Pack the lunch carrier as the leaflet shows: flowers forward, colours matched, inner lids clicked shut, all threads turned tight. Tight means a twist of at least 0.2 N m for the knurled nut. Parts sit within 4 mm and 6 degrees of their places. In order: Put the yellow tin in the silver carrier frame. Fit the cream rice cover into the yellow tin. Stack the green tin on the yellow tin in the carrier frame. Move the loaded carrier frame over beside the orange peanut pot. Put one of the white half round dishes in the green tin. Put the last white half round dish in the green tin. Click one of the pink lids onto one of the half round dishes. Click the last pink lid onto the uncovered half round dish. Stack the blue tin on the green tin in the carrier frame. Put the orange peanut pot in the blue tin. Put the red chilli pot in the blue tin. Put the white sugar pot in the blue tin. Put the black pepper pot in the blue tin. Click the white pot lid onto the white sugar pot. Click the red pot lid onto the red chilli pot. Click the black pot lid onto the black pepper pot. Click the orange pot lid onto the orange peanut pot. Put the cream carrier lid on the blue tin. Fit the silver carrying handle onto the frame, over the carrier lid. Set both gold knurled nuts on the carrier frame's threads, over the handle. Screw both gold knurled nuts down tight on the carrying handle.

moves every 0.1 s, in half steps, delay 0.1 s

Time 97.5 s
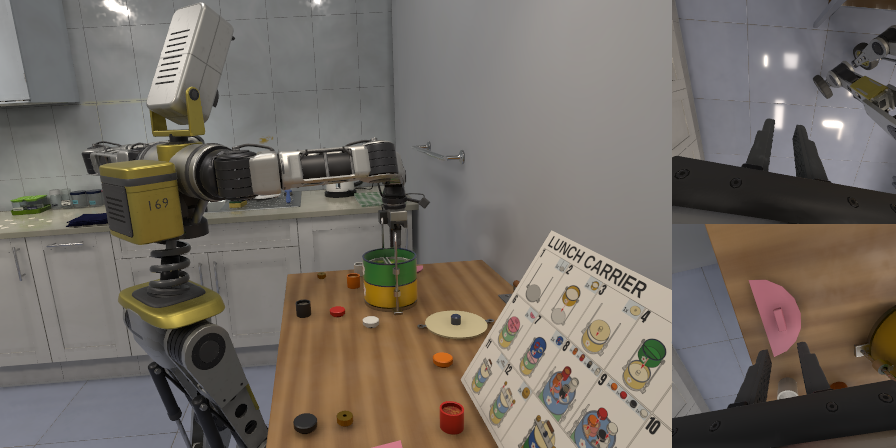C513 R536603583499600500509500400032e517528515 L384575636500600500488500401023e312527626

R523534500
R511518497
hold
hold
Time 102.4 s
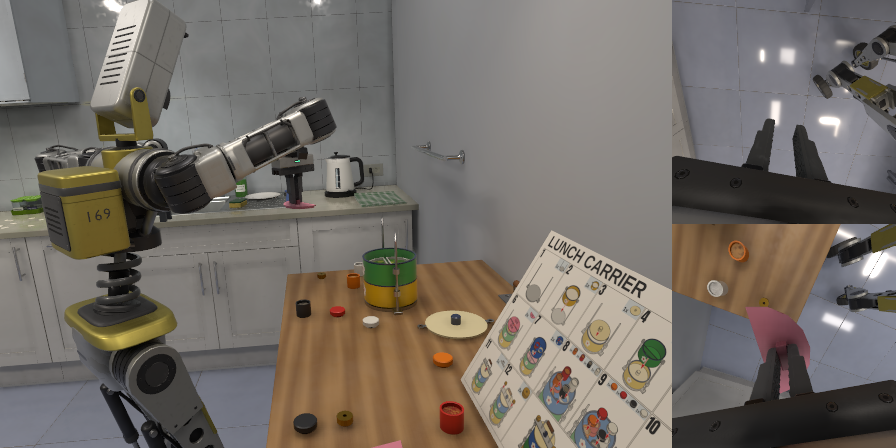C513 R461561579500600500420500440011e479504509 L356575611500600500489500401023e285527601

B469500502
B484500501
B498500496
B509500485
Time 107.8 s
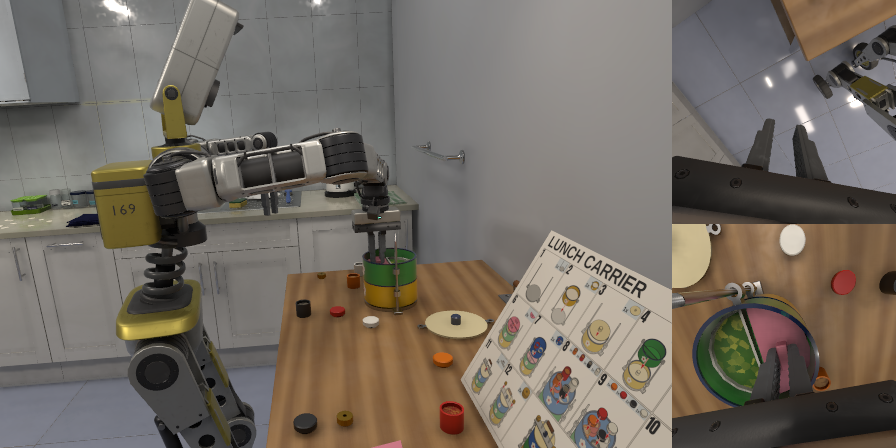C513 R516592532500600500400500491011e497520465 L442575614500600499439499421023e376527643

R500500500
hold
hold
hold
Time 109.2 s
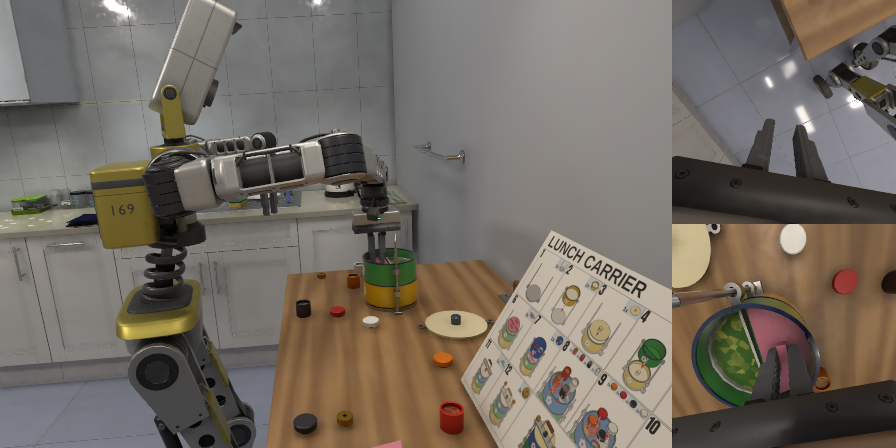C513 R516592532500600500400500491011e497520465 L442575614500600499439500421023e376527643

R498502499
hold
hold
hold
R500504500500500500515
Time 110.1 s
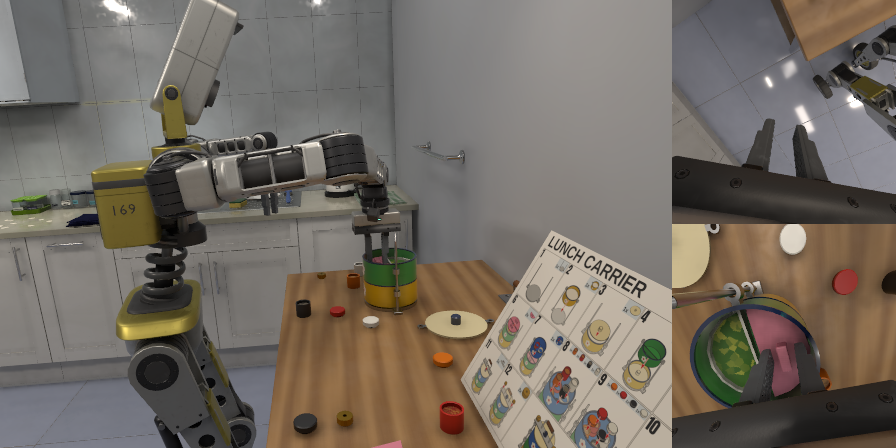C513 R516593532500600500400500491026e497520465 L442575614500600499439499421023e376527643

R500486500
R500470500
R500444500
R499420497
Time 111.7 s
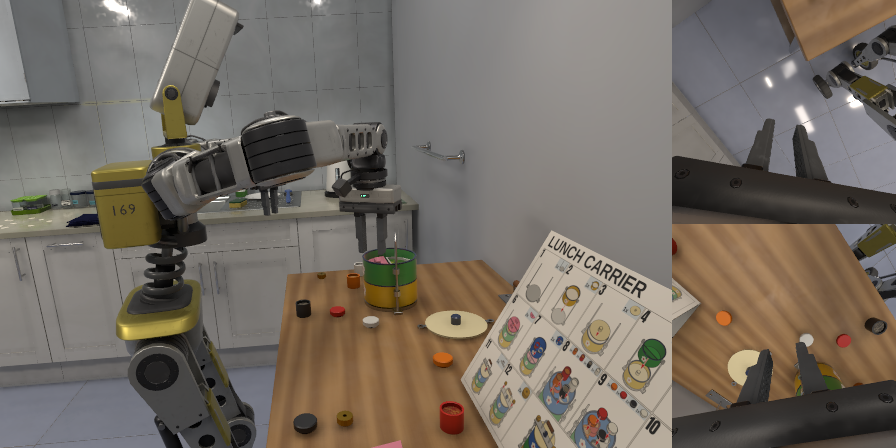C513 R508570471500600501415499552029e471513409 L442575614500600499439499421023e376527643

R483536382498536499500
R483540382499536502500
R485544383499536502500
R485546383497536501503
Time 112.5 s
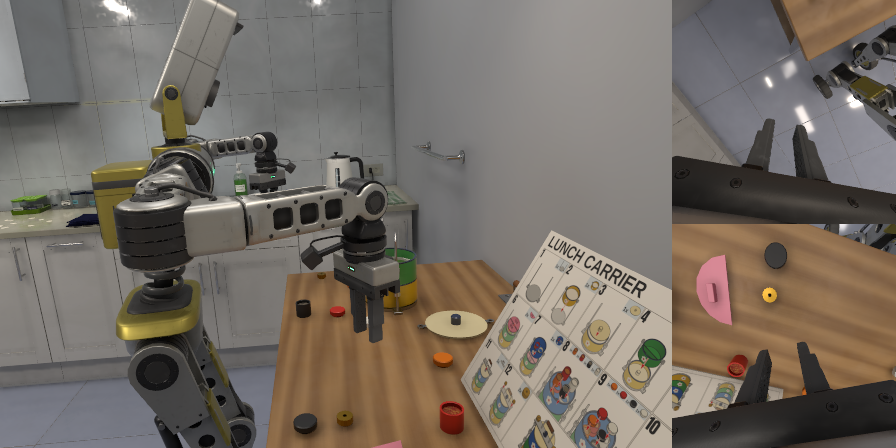C513 R502588423500600501451499587032e439530391 L442575614500600499439499421023e376527643

R486558390497534501500e452528495
R487560395500530500500e464520498
R489560408500518500500
R490556425
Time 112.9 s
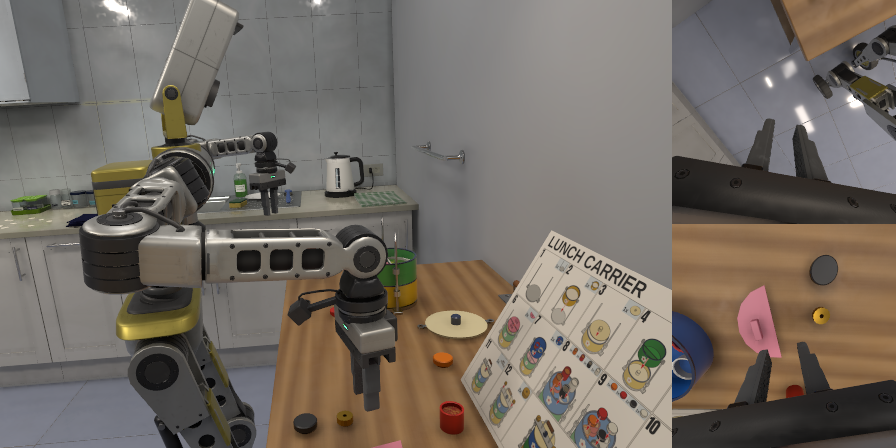C513 R499602398500600501473499596032e428536390 L442575614500600499439499421023e376527643

R496546456
R498532483498500499500
R500516496
hold
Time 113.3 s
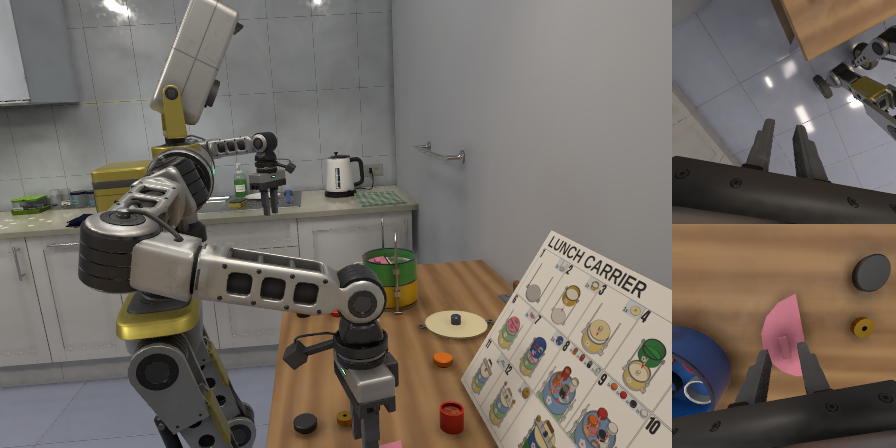C513 R498610391500600500474500596032e428535390 L442575615500600499439499421023e376527643

hold
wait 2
R501504503
R501510505
R501518505
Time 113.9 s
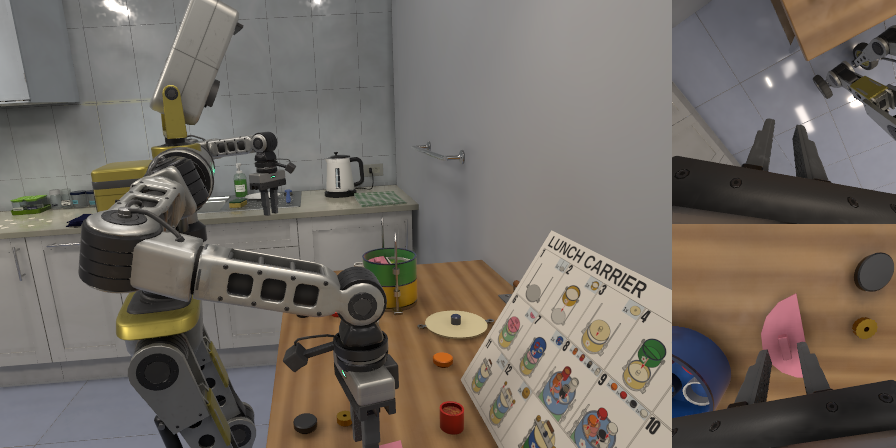C513 R498611392500600500474500596032e429535390 L442575614500600499439499421023e376527643

R501522503
R500520500
R498516499500500500490e507492500
R500510500e507490500
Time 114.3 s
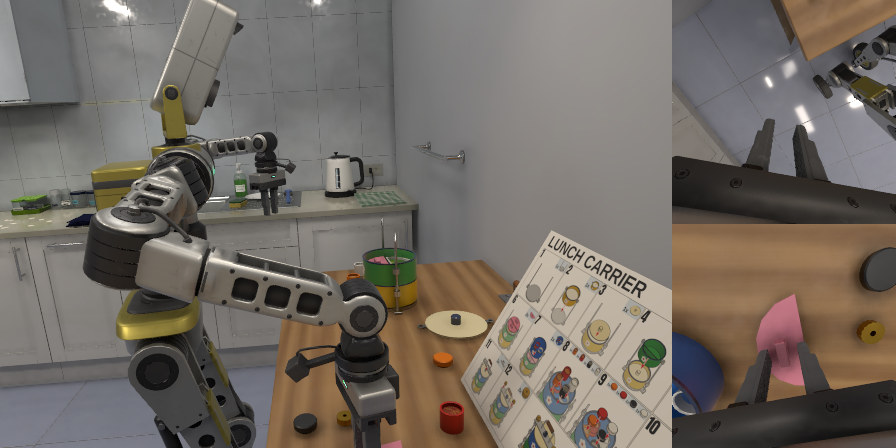C513 R498615392500600500474500596021e431534390 L442575614500600499439499421023e376527643

hold
hold
R500500500500500500478
hold
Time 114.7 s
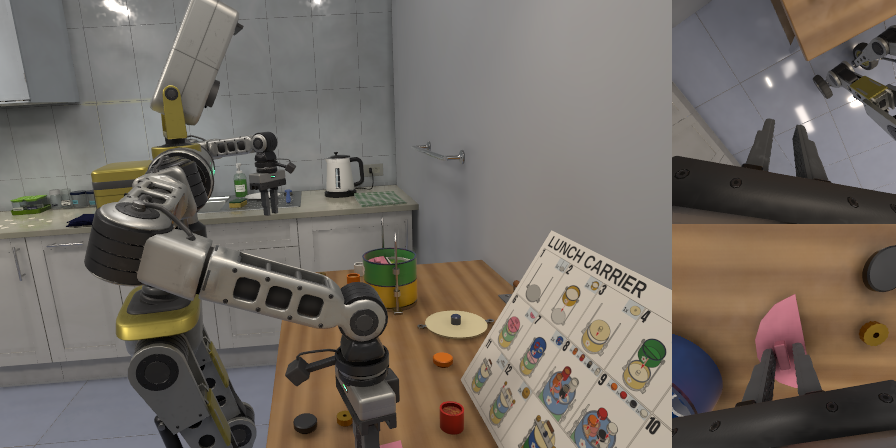C513 R498615392500600500474500596011e431533390 L442575615500600499439500421023e376527643

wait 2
R500498500
R500486500
R502468501
R504442514500498500500
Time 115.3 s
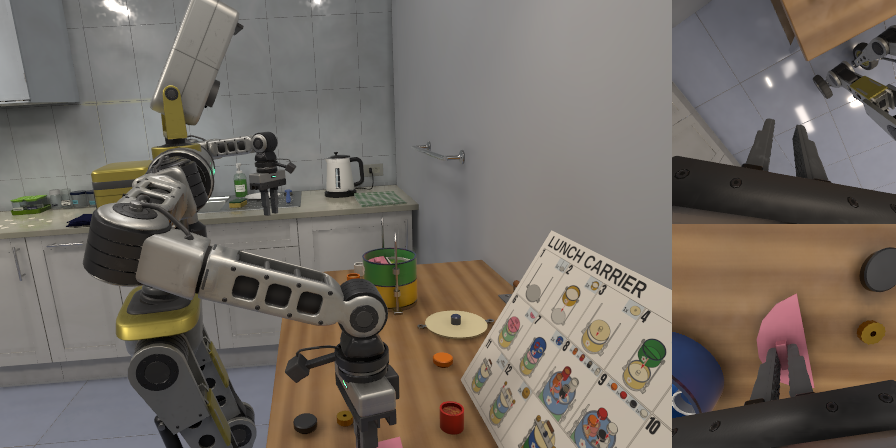C513 R498612392500600500474500596011e430533390 L442575614500600499439499421023e376527643

R507420532500494500500
R513410561500484500500
R520414586500474500500
R526422603500468500500
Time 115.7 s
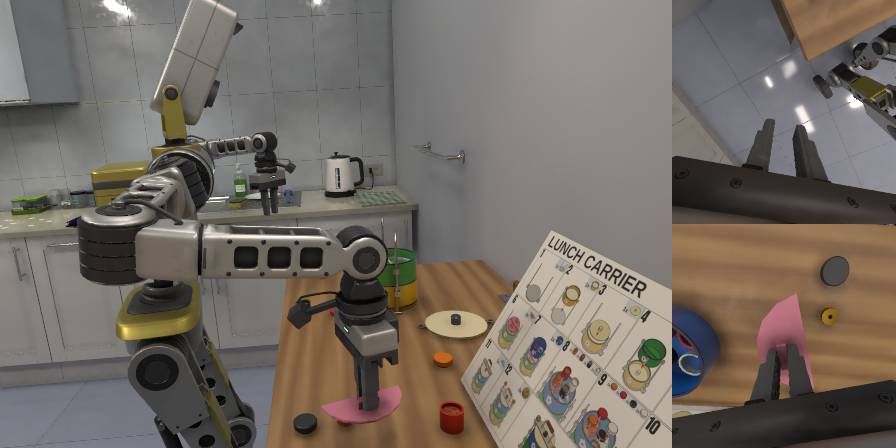C513 R500596402501600500465500594011e429533389 L442575614500600499439500421023e376527643

R526430610501468503500
R526438615501466503500
R528442616502464501500
R527446617501464498500
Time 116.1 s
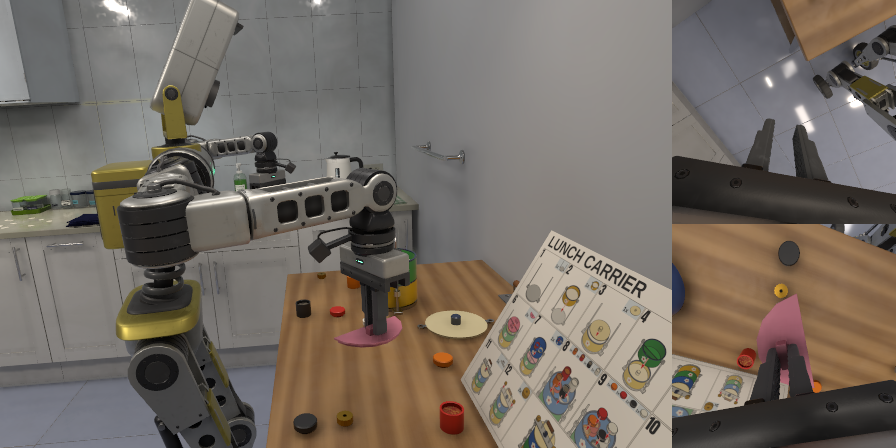C513 R506581426500600500443500582011e441529391 L442575614500600499439500421023e376527643

R527450620500464500500e586458539
R529454621502462501500
R530454619502462501500
R526460622500464500500
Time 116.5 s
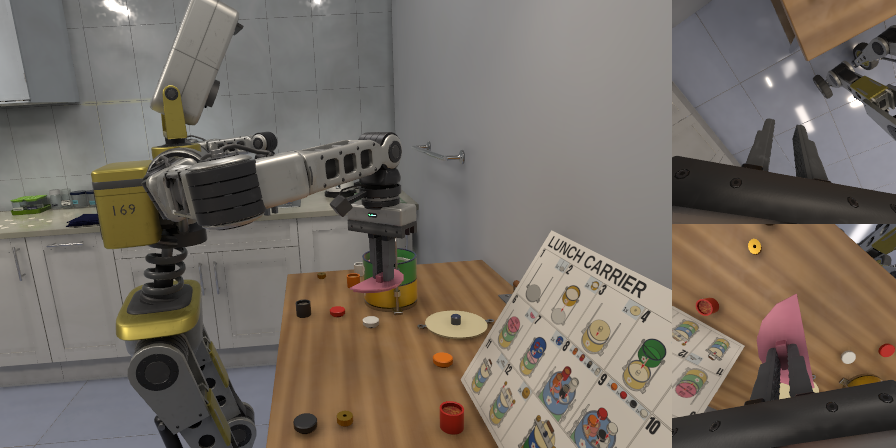C513 R513569455499600500420500560011e464519403 L442575615500600499439500421023e376527643

R528462623501464498500
R530464624503462499500e575462585
R530466624502462501500e569462596
R529468626501462498500e562468603
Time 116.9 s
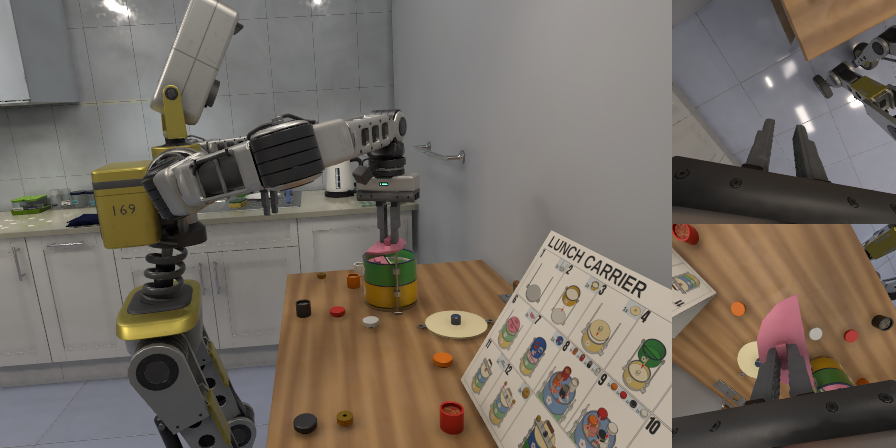C513 R519562479499600500408499538011e478513416 L442575614500600500439500421023e376527643

R528474627501460498500e555478608
R530478627501460498500e546484615
R530482627500462500500e536490621
R529490626500464500500e526496626
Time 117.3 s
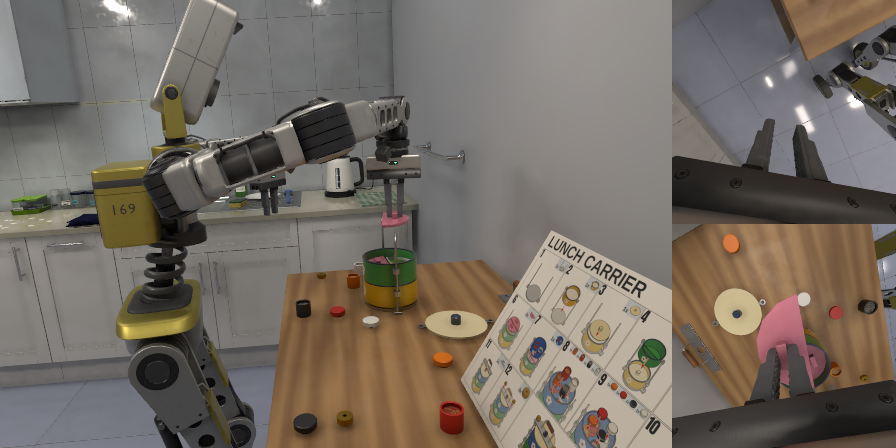C513 R526556510499600500400499506011e492507447 L442575614500600500439500421023e376527643

R529498621501468498500
R524514597501480498500
R517534570
R512560535
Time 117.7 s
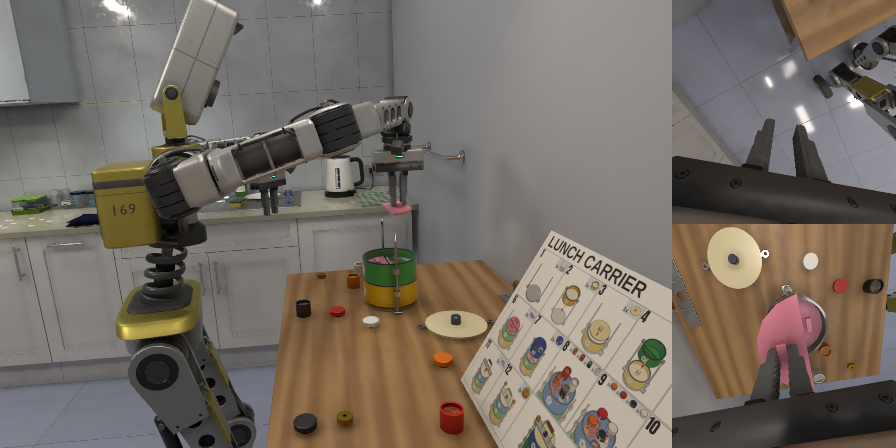C513 R530557531499600499400499490011e494508467 L442575615500600499439500421023e376527643

R506582510
R503596499
R501594498
R501572498
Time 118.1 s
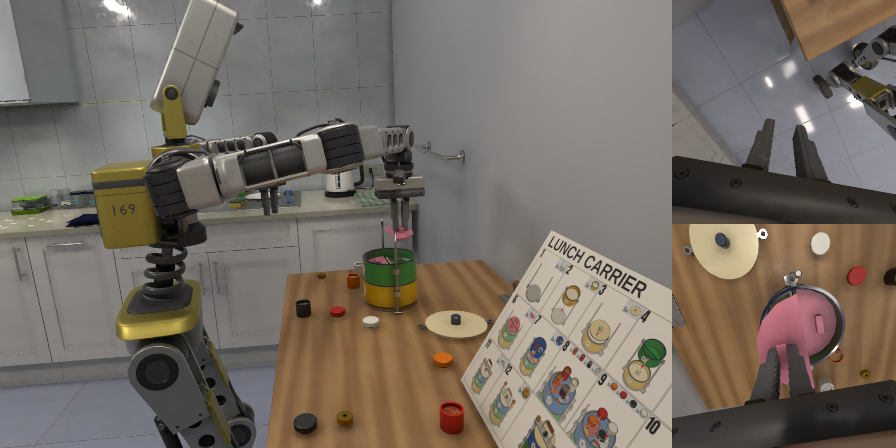C513 R531576533499600500400499491011e496516471 L442575614500600499439500421023e376527643

R500546500
R500522500
hold
hold
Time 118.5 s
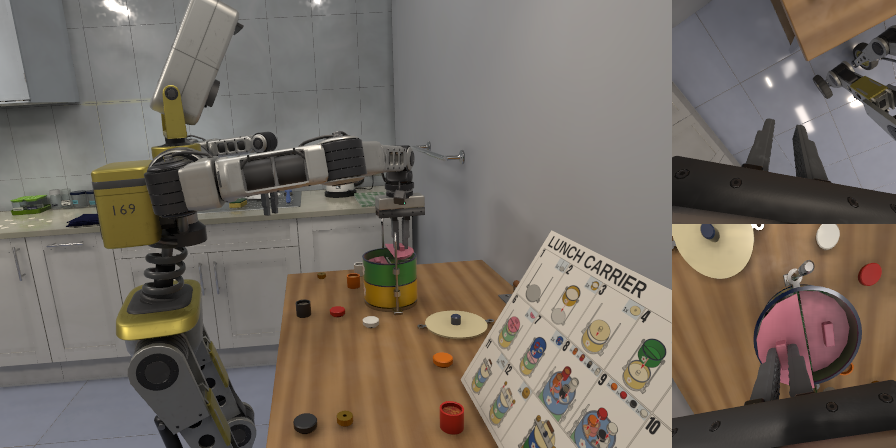C513 R531584534500600500400499491011e496522471 L442575615500600499439499421023e376527643

hold
R503500499
R503502499
R500506500
R500508500
R500510500
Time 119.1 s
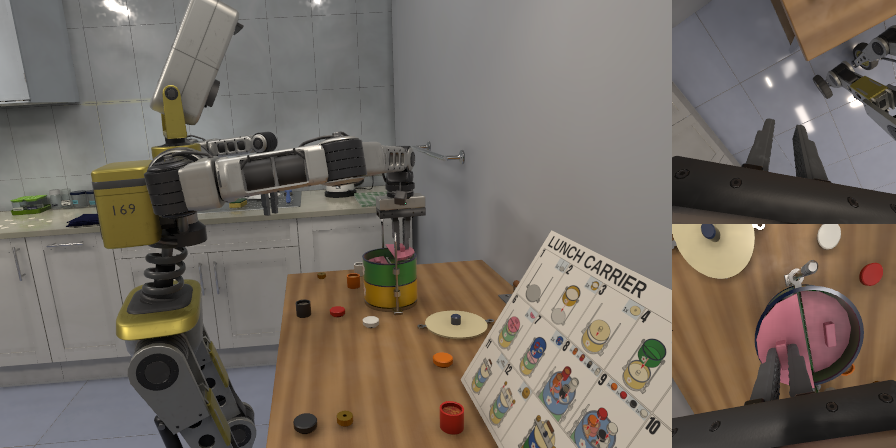C513 R531585533499600500400499491011e496522471 L442575614500600499439499421023e376527643

R500510500
R500510500
R500510500
R500510500
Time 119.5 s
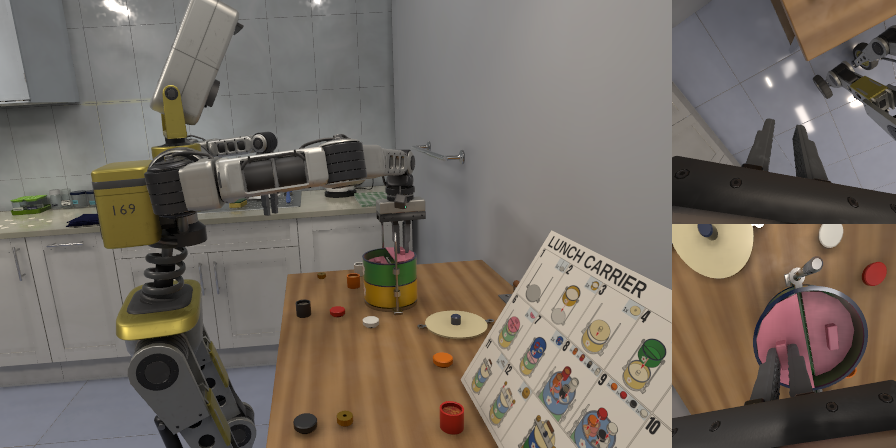C513 R531587533499600500400499491011e496523471 L442575614500600499439499421023e376527643

R500510500
R500510500
R500512500
R500512500
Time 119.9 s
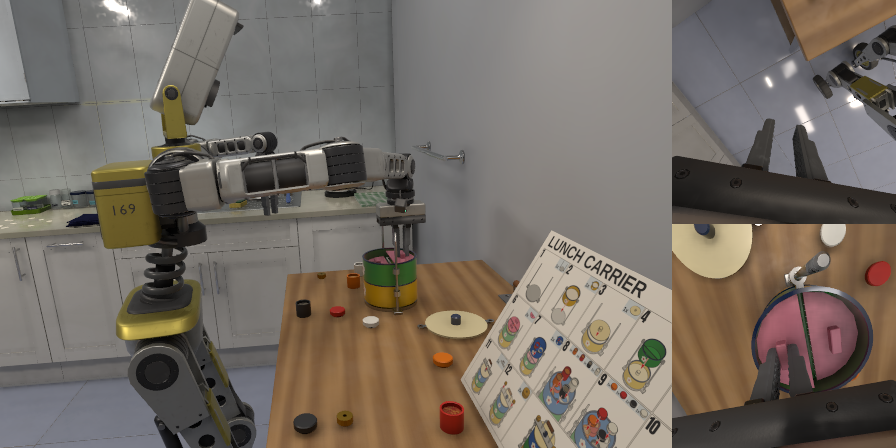C513 R531589533500600500400500491011e497525471 L442575614500600499439499421023e376527643

R500510500
R500510500
R500510500
R500510500
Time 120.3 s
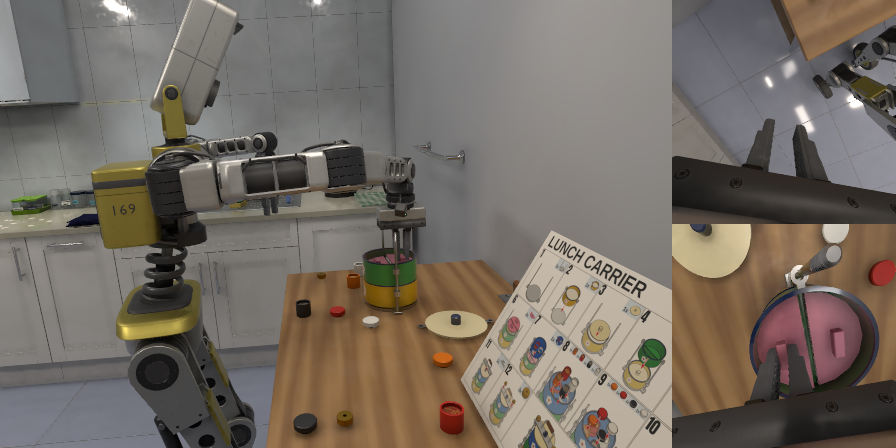C513 R531592533499600500400499491011e497526472 L442575614500600499439499421023e376527643

R500512500
R500516500
R500500500
hold
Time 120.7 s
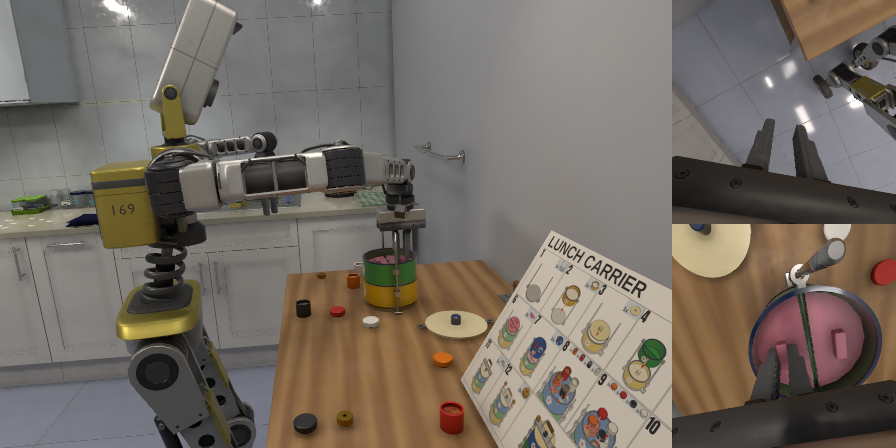C513 R531592534500600500400500491011e497526472 L442575614500600499439500421023e376527643

hold
hold
hold
hold
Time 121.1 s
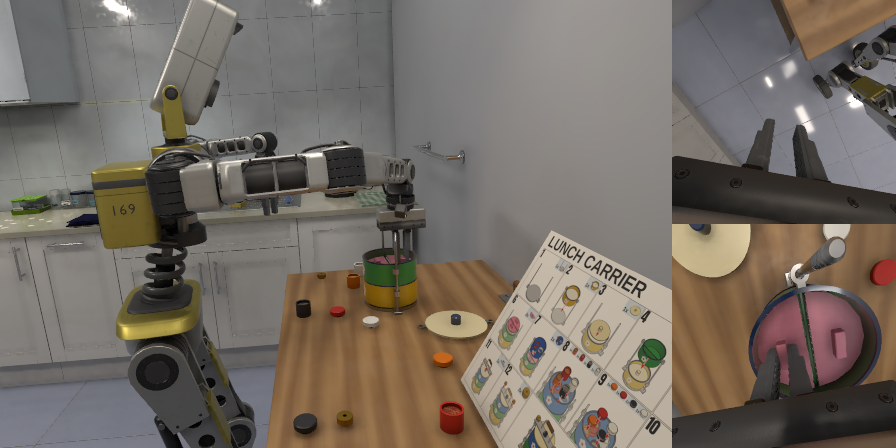C513 R531592534500600500400500491011e497526472 L442575614500600499439499421023e376527643

R498510499
R498520499
R499528497
R499532497
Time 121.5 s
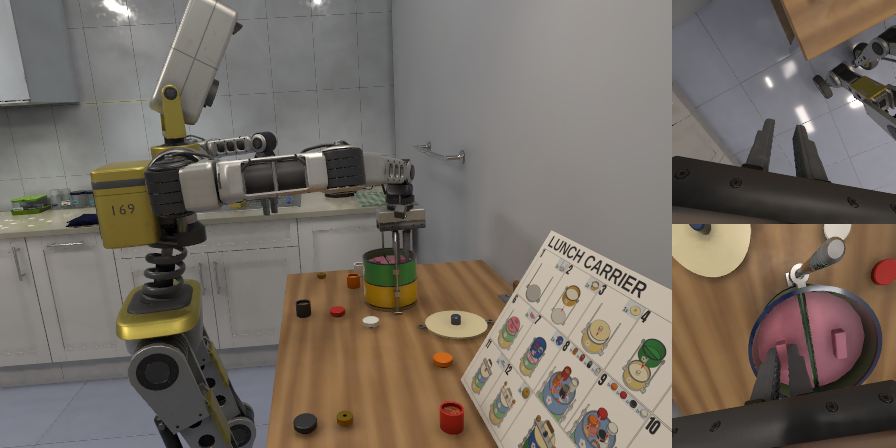C513 R531592534500600500400500491011e497526472 L442575614500600499439500421023e376527643

R499532497
hold
R500518500
R498506499
R498504499
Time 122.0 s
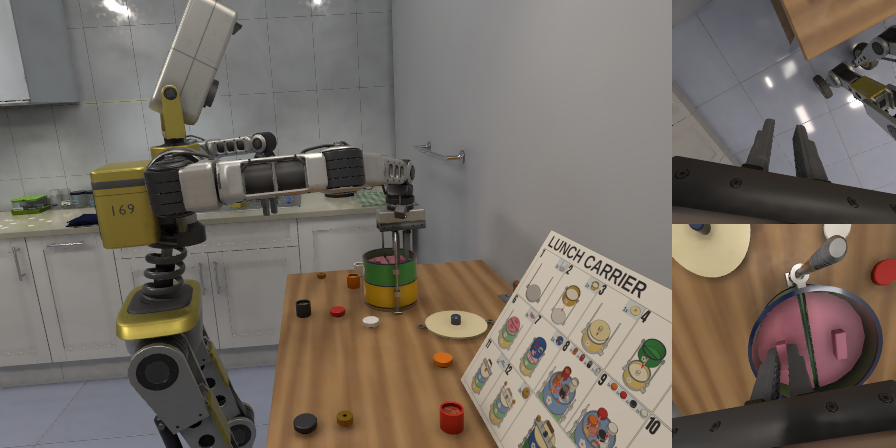C513 R531592534500600500400500491011e497526472 L442576614500600499439500421023e376527643

hold
hold
hold
R500500500500500500500
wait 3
R500500500500500500515
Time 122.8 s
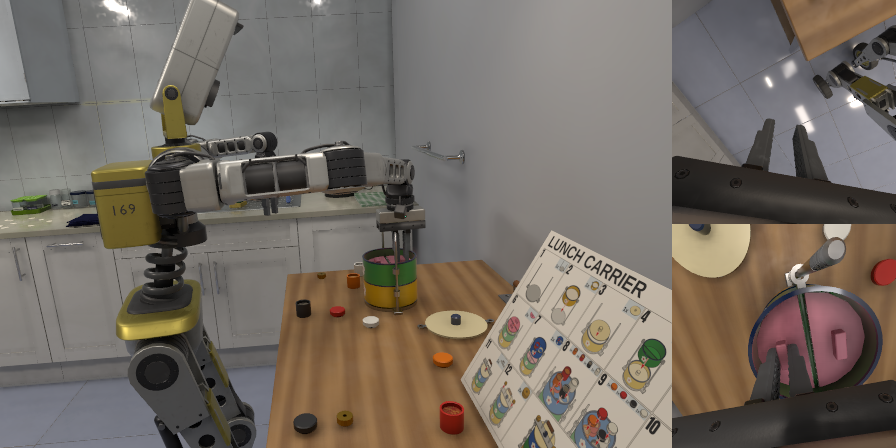C513 R531592534500600500400500491011e497526471 L442575614500600499439499421023e376527643

hold
hold
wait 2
R500490500
R500478500501498503500
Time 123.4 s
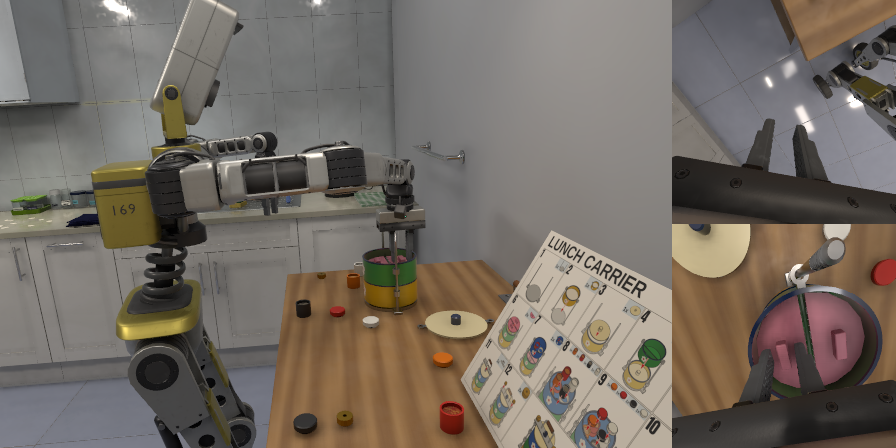C513 R531592534500600500400500491026e497525471 L442575614500600499439499421023e376527643

R501450498
R499422497500500500500
R496408484500504500500
R494410462500510500500
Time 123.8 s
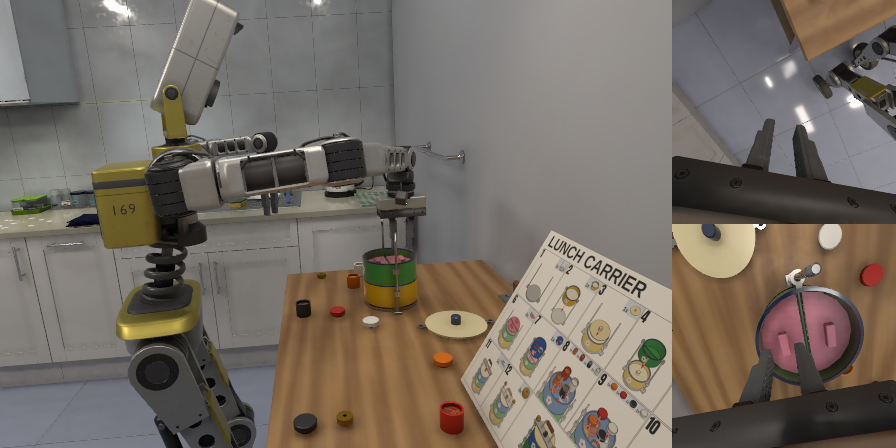C513 R531579533500600500400500490026e496518469 L442575615500600499439499421023e376527643

R493424429500522500500
R490442402500534500500
R487462384499540502500
R485480375499542502500
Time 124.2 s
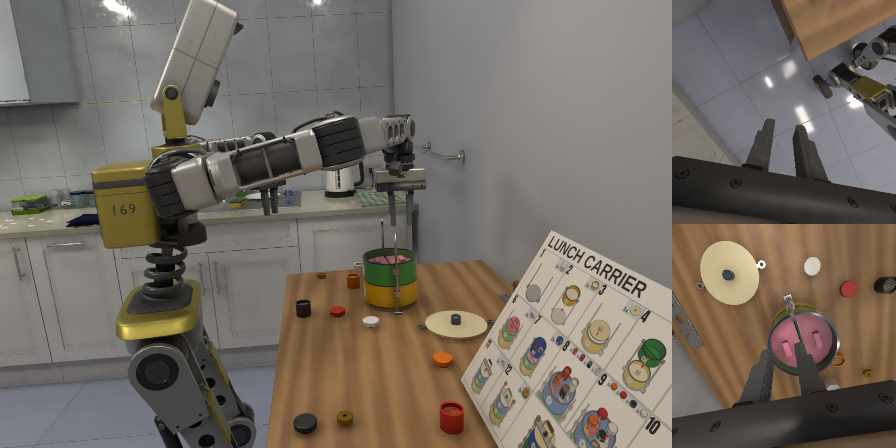C513 R530565519500600501400500506026e495512456 L442575615500600499439499421023e376527643

R484494373499544502500
R485502371499546502500e455500390
R487510372499546502500
R487514372500544500500
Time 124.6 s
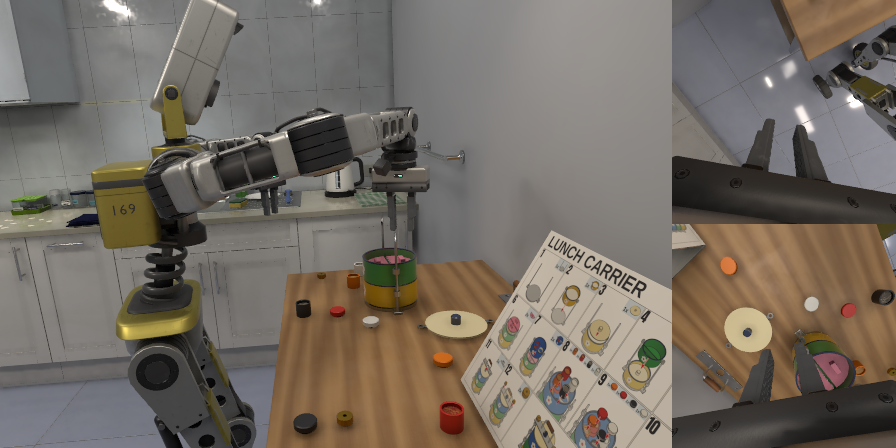C513 R526563488500600501409500542026e484512425 L442575614500600499439499421023e376527643

R487518372500544500500
R484520373499544502500
R485524375499544502500
R486526376499542502500
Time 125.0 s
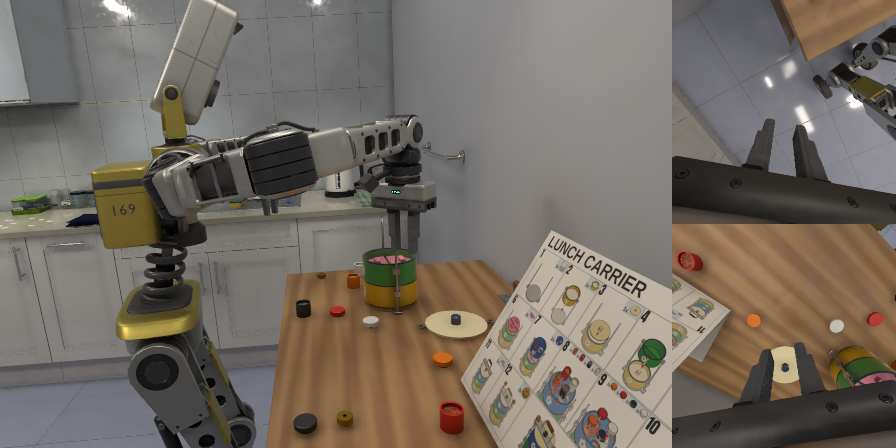C513 R523566464500600501425499566026e474516411 L442575614500600499439499421023e376527643

R486528376499542502500
R485530375498542499500
R485532378498544499500
R485534378499542502500
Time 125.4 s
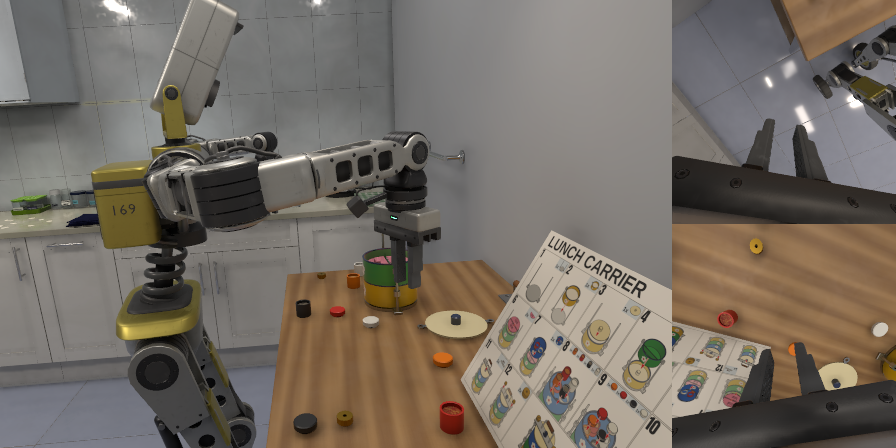C513 R520572437500600501450499587026e459523399 L442575614500600499439499421023e376527643

R487538379499542502500
R487540379500542500500
R487540379498542499500
R486542381498540499500
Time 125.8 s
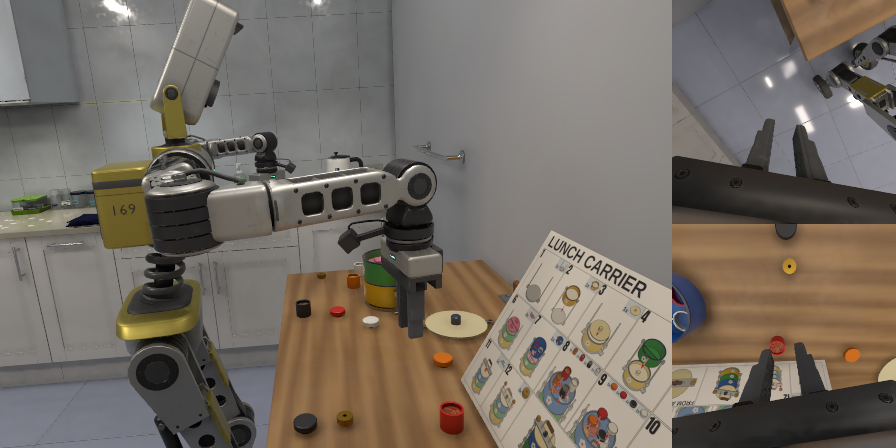C513 R517581407500600501484499599026e445528392 L442575614500600499439499421023e376527643

R487546384500540500500
R486550385500538500500
R489552396498526499500
R490552413498510499500
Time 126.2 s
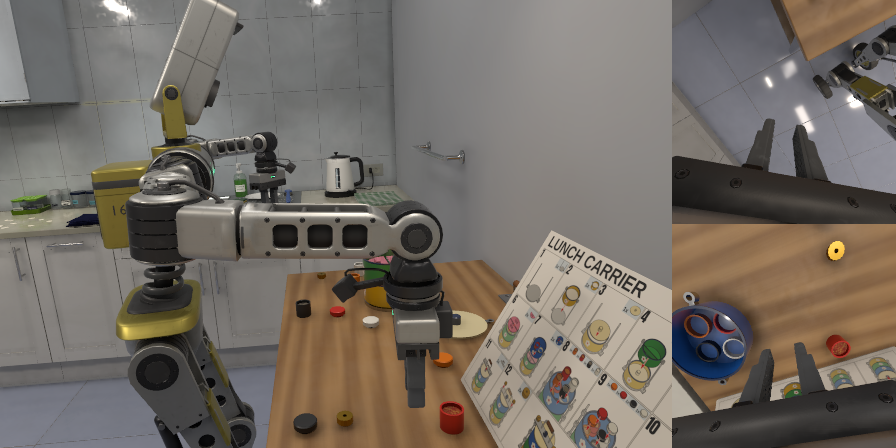C513 R514590384500600501511499599026e442529392 L442575614500600499439499421023e376527643

R496544444
R498534476
R501518494
hold
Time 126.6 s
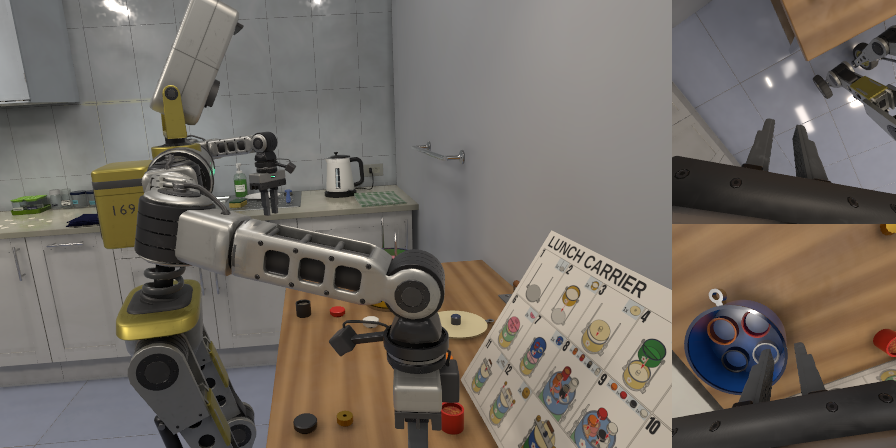C513 R512600371500600501515499599026e445530392 L442575614500600499439499421023e376527643

R502500501
hold
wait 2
R500506504
R500512504499502502500
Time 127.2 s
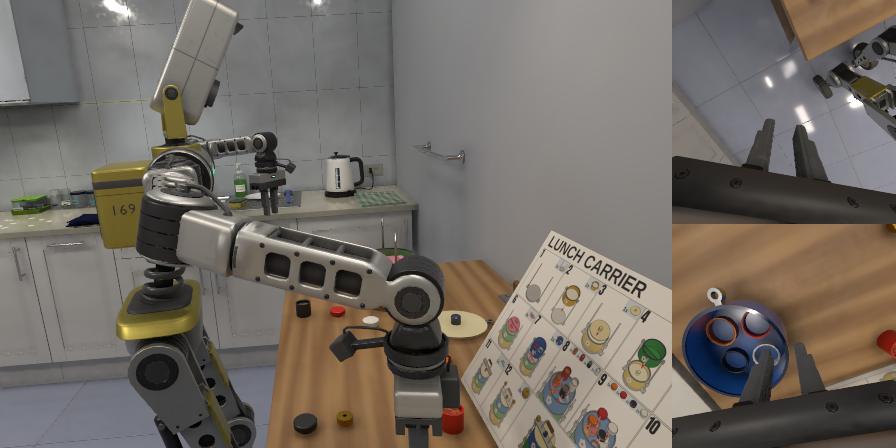C513 R512601371501600501515499599026e445530392 L442575614500600499439499421023e376527643

R500522504
R501526503
R500524500
R500520500500500500488
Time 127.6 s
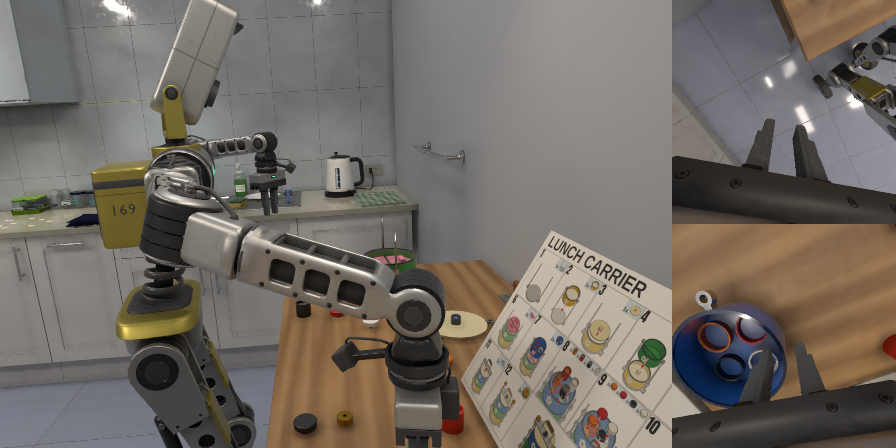C513 R512605372500600500516500599026e446530393 L442575614500600499439499421023e376527643

R500512500
R500504500500500500487
hold
R500498500
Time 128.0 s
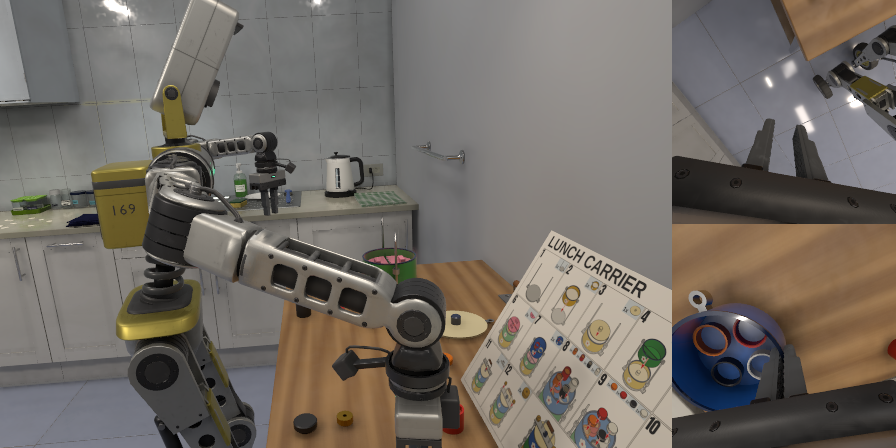C513 R512607372500600500516500599004e447530393 L442575614500600499439499421023e376527643

R500486500
R501468503
R503442515498502499500
R505420535498506499500
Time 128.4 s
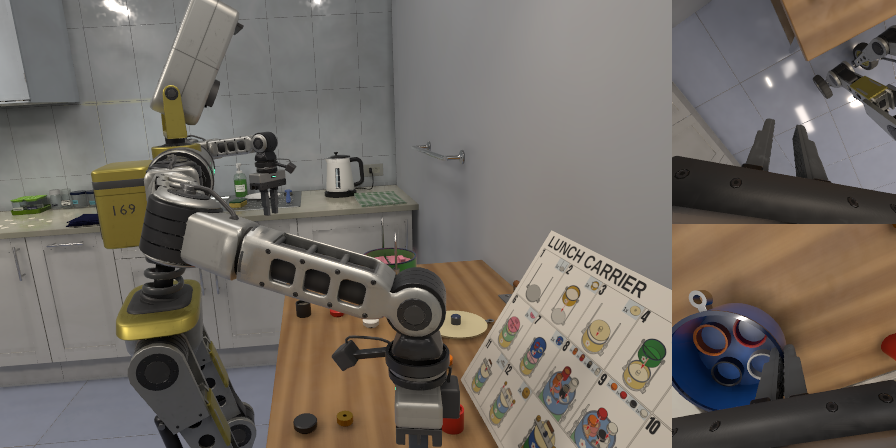C513 R512601373500600500517500599004e445530392 L442575614500600499439500421023e376527643

R511412564500514500500
R517418591500522500500
R518428608500526500500
R519436615500528500500
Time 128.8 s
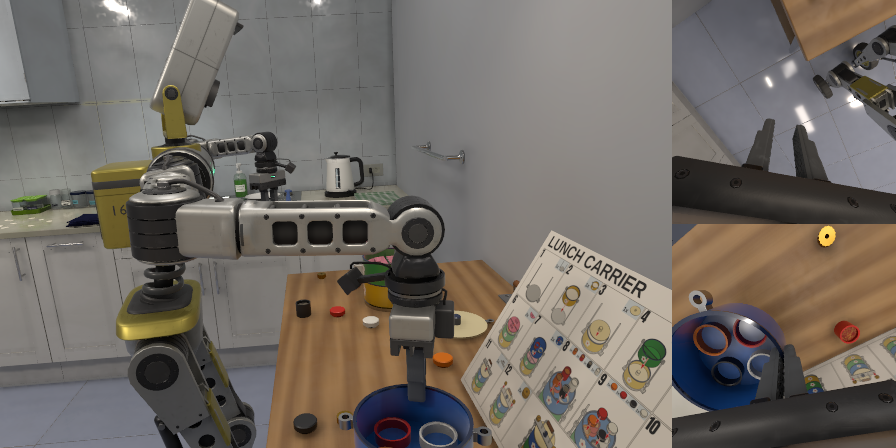C513 R515585388500600500529500596004e443529392 L442575614500600499439500421023e376527643

R520442620502530501500
R522446624502530501500
R521452626500530500500
R521456626500532500500e558478527
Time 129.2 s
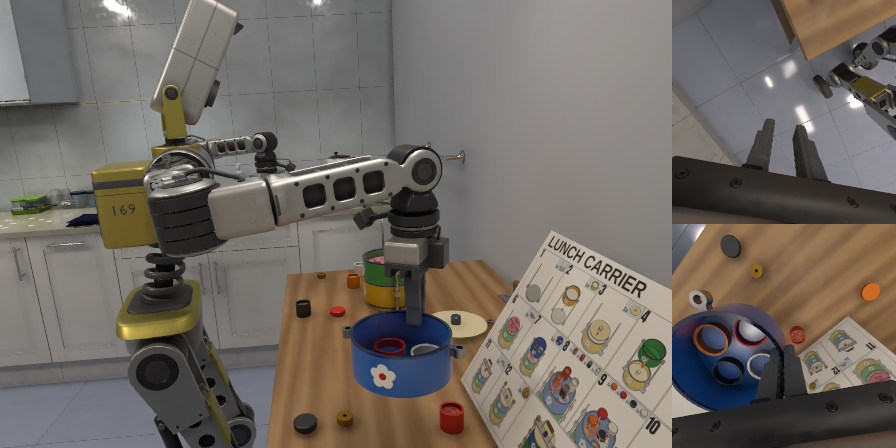C513 R520571417500600500552500585004e452526395 L442575614500600499439500421023e376527643

R521458626500532500500e563472535
R521460626500530500500
R520462625500532500500
R520464628500532500500
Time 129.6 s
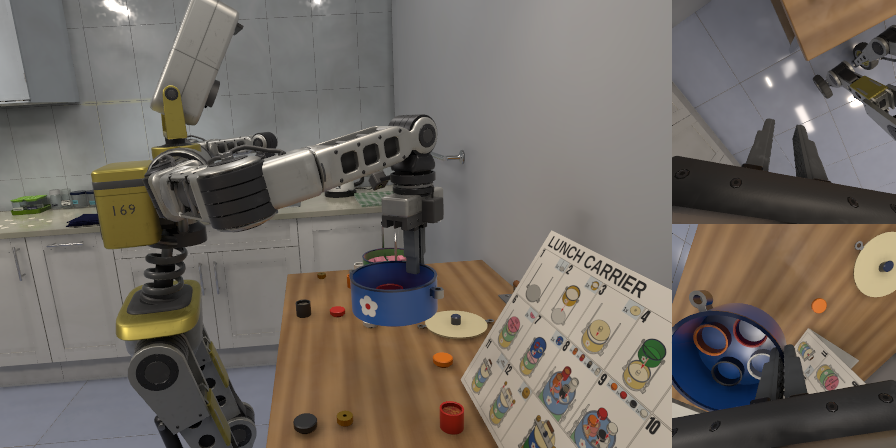C513 R524564441501600500569500573004e463522401 L442575614500600499439500421023e376527643

R520468628500532500500
R520470628500532500500e569466577
R520470628500532500500
R522472629500532500500
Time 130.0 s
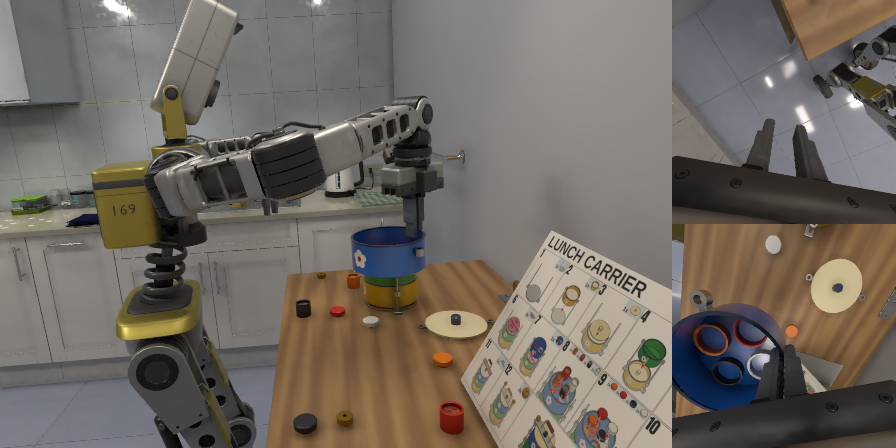C513 R529556473500600500586500551004e481514420 L442575614500600500439500421023e376527643

R522476629500532500500
R522480629500532500500
R521482630501532498500
R521486630501532498500
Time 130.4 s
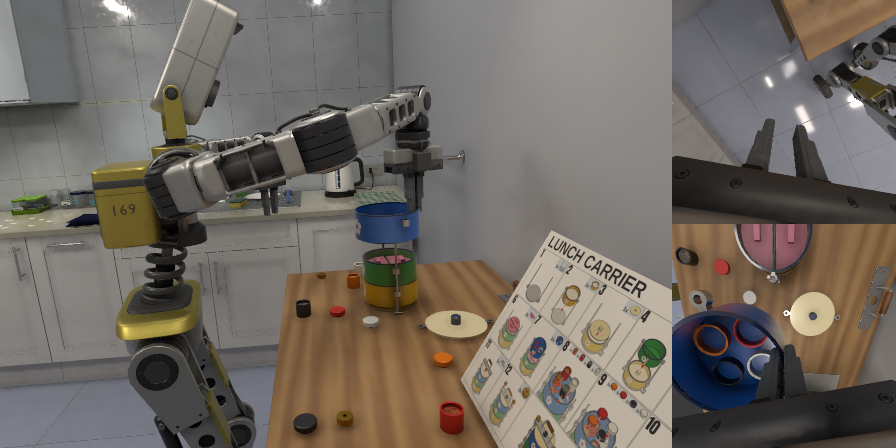C513 R534552498500600499595500532004e490510438 L442575614500600500439500421023e376527643

R522492629500532500500
R521502623500530500500
R516516607501518498500
R514530582
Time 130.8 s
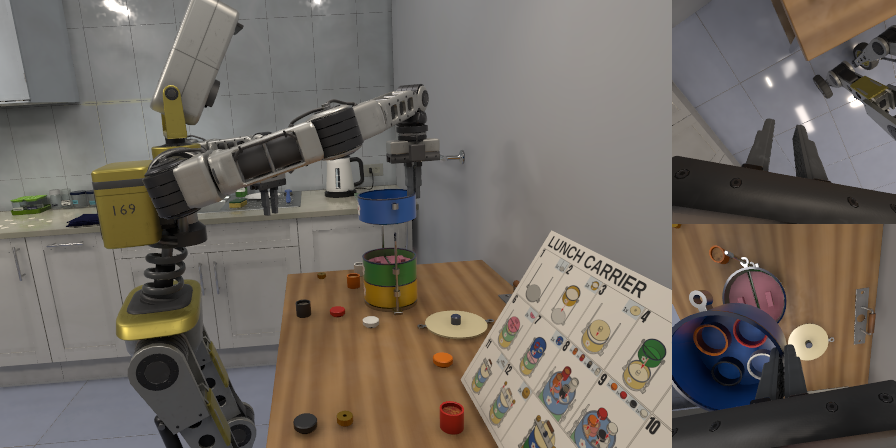C513 R538551525500600500600500510004e494509466 L442575615500600500439500421023e376527643

R511548545
R505562515
R503556499
R500540496
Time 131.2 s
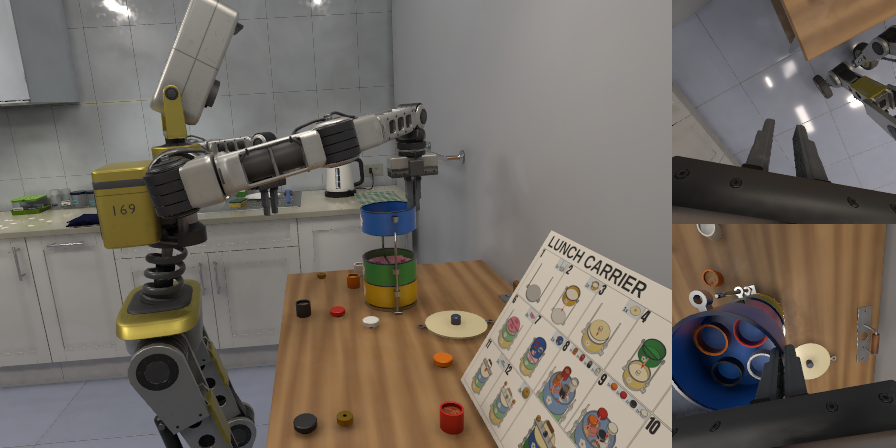C513 R540564534501600500600499509004e494515478 L442575614500600499439499421023e376527643

R498518499
R500504500499500502500
hold
hold
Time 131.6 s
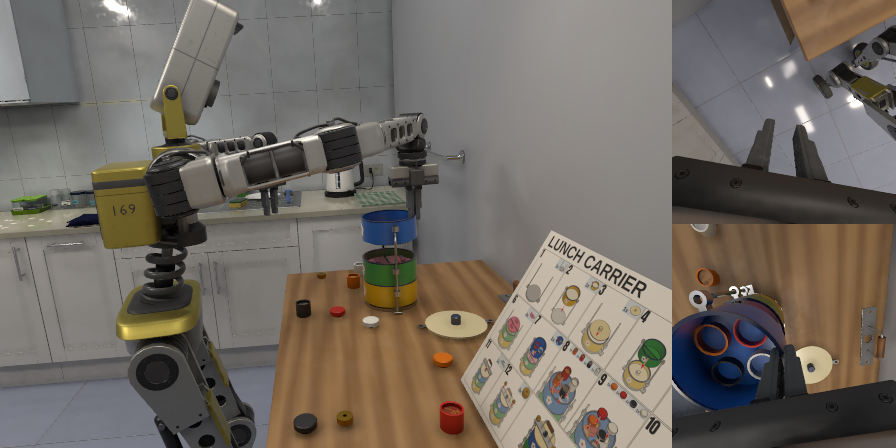C513 R540566534501600500600499509004e495516477 L442575614500600499439499421023e376527643

hold
R497500501
hold
R497504501
R498508499
